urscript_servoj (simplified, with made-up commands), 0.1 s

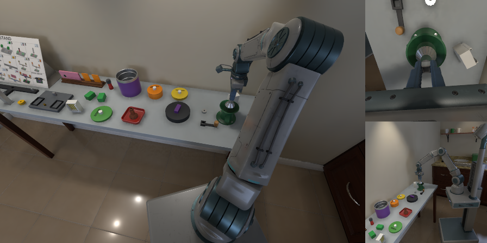R joints 48 34 26 95 -19 56 -80, 521 -267 963, -2 -2 -100, 91 -41 -1, 16. Torso joints 508. Base. Head -15 51. Camera -3 130 1514, 61 -16 -78, -26 -97 0
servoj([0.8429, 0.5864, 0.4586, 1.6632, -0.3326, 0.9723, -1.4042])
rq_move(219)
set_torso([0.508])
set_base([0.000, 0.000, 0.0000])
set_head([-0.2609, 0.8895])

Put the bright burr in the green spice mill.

servoj([0.8424, 0.5910, 0.4558, 1.6718, -0.3355, 0.9594, -1.4020])
rq_move(255)
set_base([0.000, 0.000, 0.0003])
set_head([-0.2598, 0.8870])
